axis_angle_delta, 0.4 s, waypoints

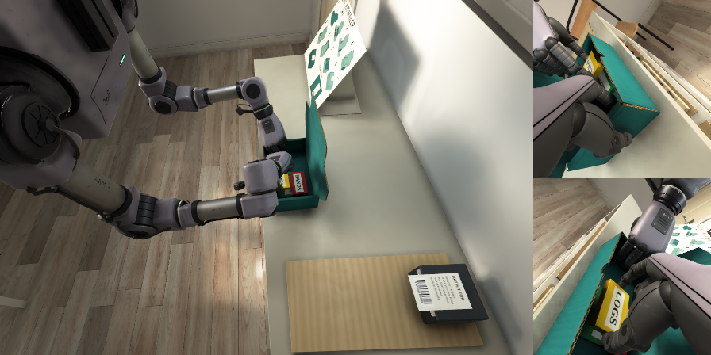R 410 -38 866, 31 1 -95, 10 99 4, 43, tips 15 7 124, 24 86 126, 5 45 63, -12 42 56, -28 39 51. L 409 108 830, 35 10 -93, -4 99 9, 4, tips 13 -38 123, 21 -57 124, 5 -57 124, -12 -44 55, -28 -40 50. Base. Camera 389 -488 1559, -3 55 -83, 100 -6 -8

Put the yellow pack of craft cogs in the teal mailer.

right position: -0.2 0.2 -3.4; rotation: 0.96 -0.28 0.09 0.2; gripper: 2.8; thumb: 0.2 1.4 -0.1; index: -0.1 -1.3 0.0; middle: 0.0 0.0 0.0; ring: 0.0 -0.1 0.0; little: 0.0 0.0 0.1
left position: -0.4 0.2 -1.0; rotation: 0.02 1.00 -0.01 0.9; gripper: 0.0; thumb: 0.5 -2.5 -1.1; index: -0.1 0.8 -0.3; middle: 0.0 1.1 -0.5; ring: 0.0 0.0 0.0; little: 0.0 0.0 0.0
base: 0.0 0.0 0.0
